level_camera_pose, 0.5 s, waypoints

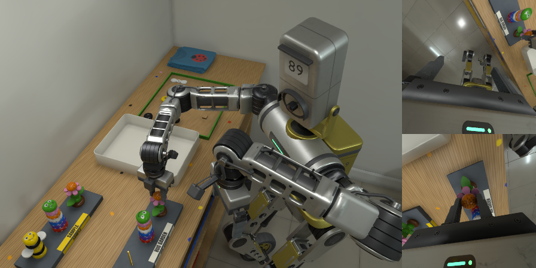R -141 942 695, 0 100 0, 89 -1 -46, 35. L 63 669 448, 0 100 0, -33 0 95, 110. Base. Camera 1069, 0 69 73, 100 -1 0
R465735424500600500589499454035 L516667362500600500467500595110 B500500500

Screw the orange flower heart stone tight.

R465735424500600500578500437026
